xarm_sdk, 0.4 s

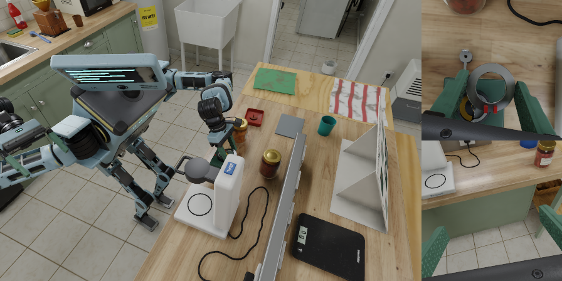R 182 -411 281, 84 -9 -53, -2 -99 13, 110. L 587 18 104, 45 -3 -89, -6 -100 0, 55. Base. Camera 829 -572 847, -33 60 -73, 87 49 0
right.set_servo_cartesian([181.7, -411.3, 280.5, 166.2, -56.6, 10.7])
right.set_gripper_position(850)
left.set_servo_cartesian([587.4, 18.0, 104.0, 179.8, -26.5, -3.1])
left.set_gripper_position(429)
base.move(0.0, 0.0, 0.0)

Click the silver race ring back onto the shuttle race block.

right.set_servo_cartesian([181.6, -411.6, 280.5, 166.1, -56.6, 10.6])
left.set_servo_cartesian([550.7, 34.1, 82.0, 180.0, -26.1, -2.7])
left.set_gripper_position(354)
base.move(0.0, 0.1, 0.0)
